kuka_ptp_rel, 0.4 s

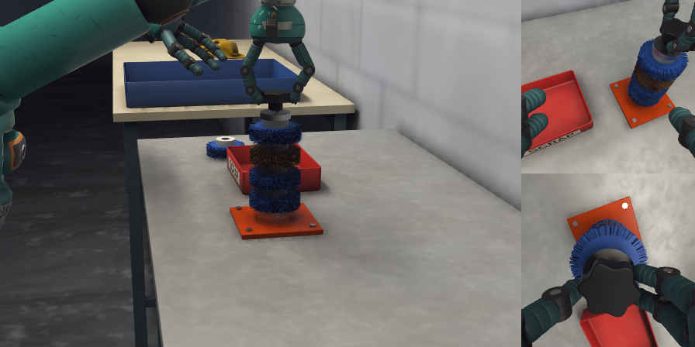R joints 143 47 -94 64 -63 97 68, 595 -101 229, -1 0 -100, -93 37 1, 39, tips 0 -28 145, 12 28 147, -12 27 147. L joints 107 65 -38 130 -110 86 -33, 512 63 260, 66 -39 -65, -51 -86 0, 104, tips 0 61 145, 12 -60 147, -12 -60 147. Torso joints 361. Base. Camera 222 -1274 464, 27 92 -29, 96 -28 0

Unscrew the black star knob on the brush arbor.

R: PTP_REL {A1 -1.80, A2 0.23, A3 4.02, A4 0.20, A5 -2.86, A6 1.61, A7 -45.30}
R: GRIP(24.0)
L: PTP_REL {A1 0.15, A2 -0.03, A3 0.04, A4 -0.14, A5 0.09, A6 0.06, A7 -0.09}
L: GRIP(103.6)
SET_torso({t1 -0.9})
